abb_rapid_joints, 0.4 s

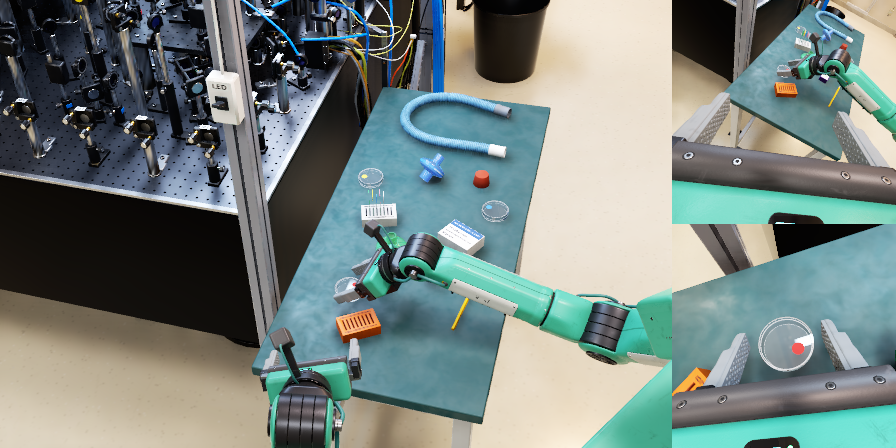R joints 46 11 -34 70 -153 56 6, 840 -101 27, 70 28 -66, 37 -93 1, 76. L joints 36 39 -5 130 -111 81 13, 558 214 316, 65 -62 -44, -64 -76 13, 110. Torso joints 531. Base. Camera -122 713 1332, 57 -47 -67, -67 -74 -5
T_ROB_R: MoveAbsJ [46.1,11.3,-34.1,70.0,-153.4,56.2,6.5], vmax, fine, tool0;
T_ROB_R: g_MoveTo 76.4;
T_ROB_L: MoveAbsJ [35.8,39.0,-4.8,129.6,-111.5,81.2,12.9], vmax, fine, tool0;
T_ROB_L: g_MoveTo 110.0;
Set_torso [531.1];
Set_base [0.0,0.0,0.0];

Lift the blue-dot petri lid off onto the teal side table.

T_ROB_R: MoveAbsJ [48.5,14.1,-32.8,75.7,-151.3,62.5,7.7], vmax, fine, tool0;
T_ROB_R: g_MoveTo 82.4;
Set_base [0.0,-0.3,0.0];
